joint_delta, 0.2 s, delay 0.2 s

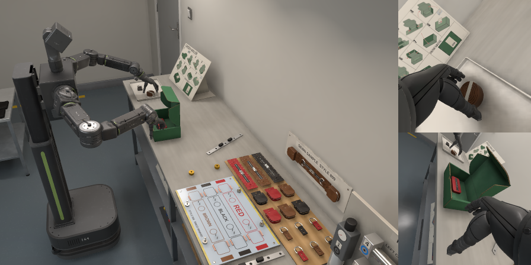R joints 69 78 -72 107 103 -55 -30, 479 -304 949, 0 0 -100, 60 80 0, 81, tips 13 -10 103, 18 89 104, 4 90 105, -11 90 102, -24 88 86. L joints 74 62 -91 81 76 -38 14, 599 371 853, -1 0 -100, -98 19 1, 80, tips 13 7 104, 17 -86 105, 4 -86 105, -10 -87 102, -23 -85 87. Torso joints 701. Base. Camera 188 -1796 1947, 28 78 -55, 94 -33 1

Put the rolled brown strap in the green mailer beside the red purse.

Rt500500500i500500500m499501500r500500500l500499500 L484494498490493518502499t500499500i500502500m500501500r500501500l500500501 B500500500
